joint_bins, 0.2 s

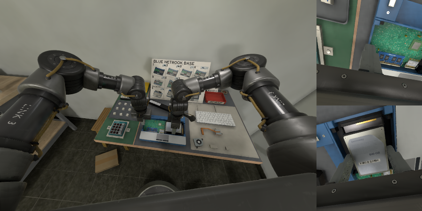R joints 93 19 -114 109 -68 -5 103, 460 -144 31, 0 0 -100, -97 25 0, 69. L joints 98 2 -120 91 -60 7 -15, 505 45 40, 0 0 -100, -24 -97 0, 0. Torso joints 767. Base. Camera 129 -9 611, 67 -7 -74, -11 -99 0

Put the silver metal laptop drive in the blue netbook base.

127 128 128 128 128 127 129 137 128 128 128 128 128 128 128 3 128 128 128 128
